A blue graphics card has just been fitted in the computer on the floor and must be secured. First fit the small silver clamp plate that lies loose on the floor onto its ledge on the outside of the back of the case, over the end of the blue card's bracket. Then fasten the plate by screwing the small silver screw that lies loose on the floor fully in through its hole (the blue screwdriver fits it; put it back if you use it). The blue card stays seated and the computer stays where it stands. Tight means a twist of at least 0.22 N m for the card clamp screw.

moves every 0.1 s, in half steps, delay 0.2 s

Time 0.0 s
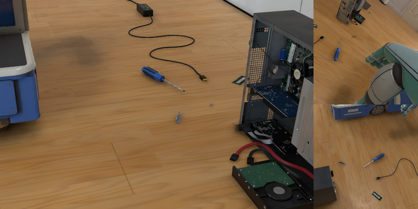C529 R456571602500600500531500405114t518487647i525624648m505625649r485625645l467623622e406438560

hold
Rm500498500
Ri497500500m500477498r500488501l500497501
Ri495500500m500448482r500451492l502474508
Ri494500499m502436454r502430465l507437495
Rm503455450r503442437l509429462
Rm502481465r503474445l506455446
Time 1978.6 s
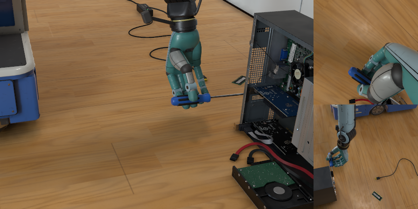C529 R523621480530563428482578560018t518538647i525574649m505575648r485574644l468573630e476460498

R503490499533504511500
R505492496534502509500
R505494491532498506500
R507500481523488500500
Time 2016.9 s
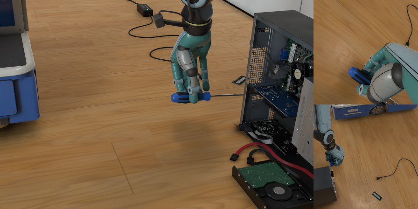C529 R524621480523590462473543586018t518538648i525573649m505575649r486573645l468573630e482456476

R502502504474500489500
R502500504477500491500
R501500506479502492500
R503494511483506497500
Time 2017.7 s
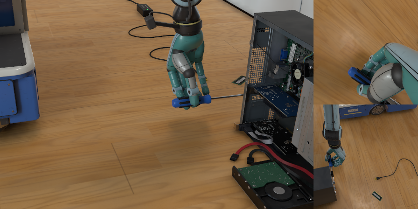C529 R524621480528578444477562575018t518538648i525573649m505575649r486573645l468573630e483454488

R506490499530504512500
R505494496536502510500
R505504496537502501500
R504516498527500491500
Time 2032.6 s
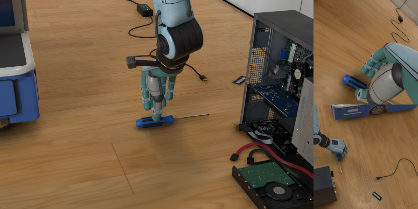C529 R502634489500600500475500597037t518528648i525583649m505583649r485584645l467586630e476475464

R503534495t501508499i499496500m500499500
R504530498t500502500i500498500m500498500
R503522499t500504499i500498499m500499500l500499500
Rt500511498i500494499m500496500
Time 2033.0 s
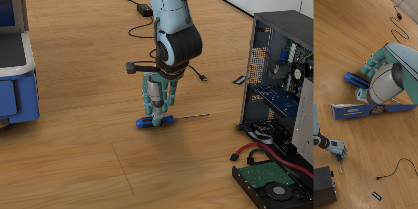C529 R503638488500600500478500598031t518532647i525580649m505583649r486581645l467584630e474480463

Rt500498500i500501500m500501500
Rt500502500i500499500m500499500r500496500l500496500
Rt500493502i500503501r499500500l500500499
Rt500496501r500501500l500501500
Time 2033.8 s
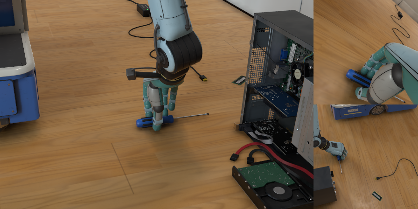C529 R503640488500600500478500598032t518531648i525581650m505580649r485581645l467583630e473482463

Rt500510498i500494498m500498499
Rt501516496i500491498m500496499
Rt502520494i499489497m500494498r500495500l500496500
R500500500
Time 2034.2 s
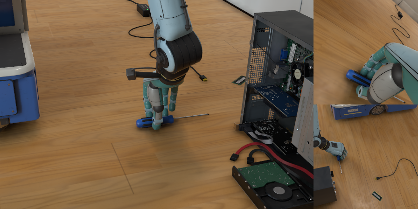C529 R503640488500600500478500598023t518537647i525577649m505579649r485578645l467580630e473482463

Rt501515495m500494498l500496500
Rt501513496m500495499r500497499
Rt500512497i500490497m500496499r500497499
Rt500511497i500491498m500497499
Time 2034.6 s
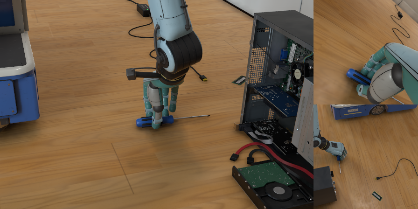C529 R503640488500600500478500598022t519538647i524577649m505578648r485574645l467575630e473482463

Rt500510497i500493498r500499499
Rt500508498i500495499m500498500
Rt499507499m500499500
Rt500512497i500492498m500497499
Rt500515495i500490497
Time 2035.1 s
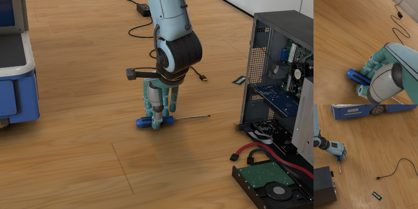C529 R503640488500600500478500598022t519537647i525577649m504578649r485574645l467575630e473482463

Rt500514496
Rt500514496m501496499l500499500
Rm501495499
Rt500515496
hold
Rt499514496r500500501
Rt499513497i500491498m500496499
Rt500518494i500488497m500495498r500499500
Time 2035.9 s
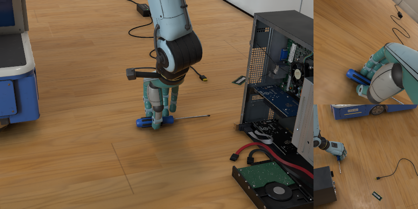C529 R503640488500600500478500598022t519537647i525576649m505577649r485574644l467574630e473482463

Rt500519494r500497499
Rt501521493i499487496m500494497l500499500
Rm500494498
hold
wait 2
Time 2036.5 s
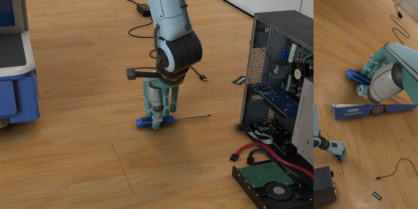C529 R503640488500600500478500598021t518537648i525576649m505577649r485574645l467573630e473482463

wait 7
R500498500
R500496500
R500490500
R500484500
R500474500
R500468500
R500472500
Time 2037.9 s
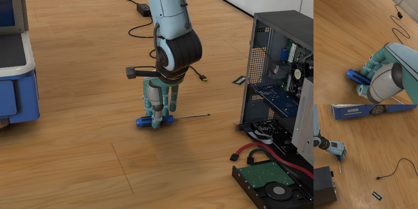C529 R503639488500600500478500598021t518537647i525576649m505577649r485574645l467573630e474480463

hold
hold
Rt500520494m500493498
hold
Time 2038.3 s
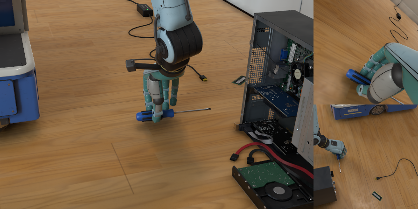C529 R503635488501600500478500598021t518537647i525576649m505577649r485574645l467573630e475476463

hold
hold
hold
R500510500t502510496i500495499r500498499l500499500
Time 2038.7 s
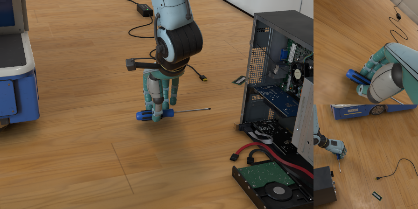C529 R503635488500600500478500598018t518539647i525574649m504576649r485573645l467573630e475476463

R500522500t502506498i500496500m500498500l501500500
R500528500t500487505i500507503m500503502r500499500
R500500500t500488505i500504502m500501503r500500501l500501500
Rt500494503i500501501m500504503
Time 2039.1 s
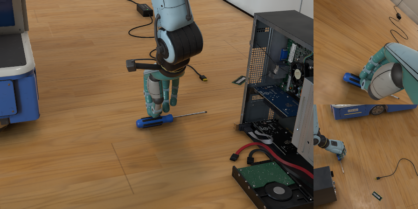C529 R503636488500600500478500598000t519554643i525566647m505567646r485570644l467572630e475478463

Ri500497499
R497500501t500505499i500496499m500502501
Ri500497499
Rt499493502i500502501m500501502
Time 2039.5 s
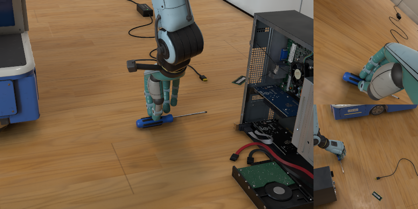C529 R503636488501600500478500598004t519547646i525569649m505568647r485571645l467573630e475477463

Ri500504501m500502502
hold
Rm500503502
R498500499t500496500i500503500m500507502r500504500l500503500
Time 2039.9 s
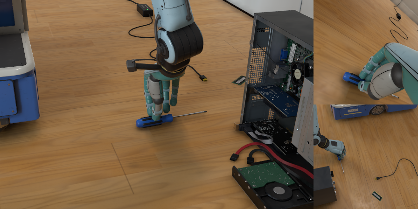C529 R503636488501600500478500598009t518543648i525570649m505568648r485571645l467573630e475477463

R498496499t500493500i500506500m499512502r500507500l500507500
R498494499t500490500i500509500m499516502r500510500l500510500
R500490500499500502500t500490500i500509500m500514500r500509500l500509500
Rm500505499
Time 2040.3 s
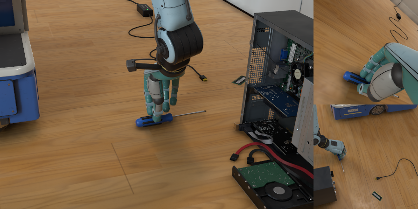C529 R503635488500600500478500598021t518537648i525575649m505577650r485576645l467578630e475476463

R502492501m500499499
Rm500497500
hold
Rm500499500
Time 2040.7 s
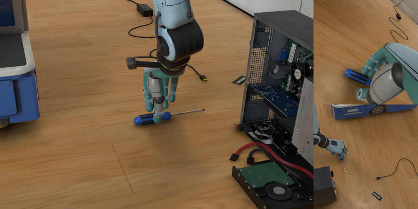C529 R503634488500600500478500598037t517529648i525582649m504585649r485583645l467585630e476475463

hold
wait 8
R489498521500496500500
R480498544500494500500
R470498564500492500500
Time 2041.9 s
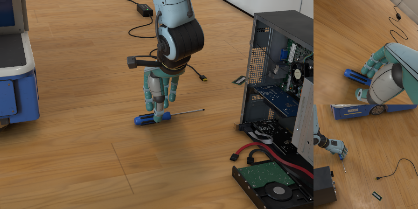C529 R503634488500600500478500597036t517529648i525582649m504583649r485583645l467585630e476475464

R466502566500492500500
R471506550
R484508530
hold
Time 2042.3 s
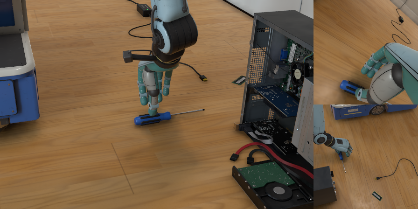C529 R498634497500600499474500596036t517529648i525582649m504583649r485583645l467585630e476474471

hold
hold
hold
R500500500
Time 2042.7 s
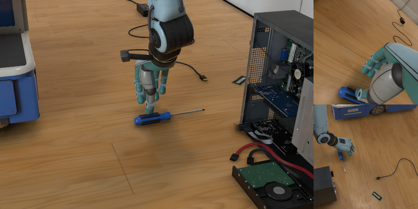C529 R497635499500600500473500596036t517529648i525582649m504583649r485583645l467585630e476474472

R500502500
R500504500
R500506500
R500506500
R500506500
R500500500
